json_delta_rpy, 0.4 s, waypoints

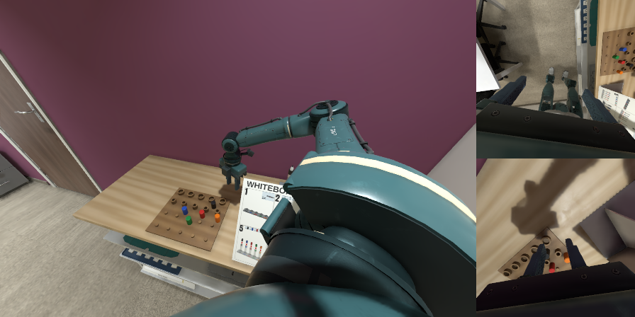R 401 -440 137, 0 0 -100, -99 11 0, 39. L 393 140 443, 0 0 -100, 0 -100 0, 110. Base. Head -52 36. Camera 83 -69 629, 50 -64 -59, -79 -62 0

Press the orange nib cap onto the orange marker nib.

{"right": {"position": {"x": -4.0, "y": 112.2, "z": -68.5}, "rotation": {"roll": -0.3, "pitch": -0.1, "yaw": 26.3}, "grip": 0.33}, "left": {"position": {"x": -0.1, "y": 0.0, "z": 0.1}}, "base": {"forward": 0.0, "left": 0.1, "turn_left": 0.0}}
